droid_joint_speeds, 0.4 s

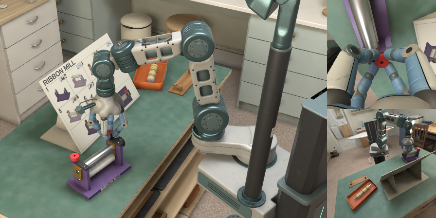R joints -41 -8 5 108 -1 67 98, 402 366 137, -1 0 -100, 67 -74 0, 20, tips 0 -19 157, 20 0 157, 0 21 158, -20 0 157. Torso joints 510. Base. Camera -579 1028 1090, 59 -55 -59, -67 -74 2

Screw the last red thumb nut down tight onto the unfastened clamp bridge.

[-0.32, 0.47, 0.00, 0.00, 0.02, 0.01, 1.99, 0.96, 0.000, 0.000, 0.000, 0.000, 0.000, 0.000, 0.000, 0.000, 0.000, 0.000, 0.000, 0.000, 0.000, 0.000, 0.000, 0.000]
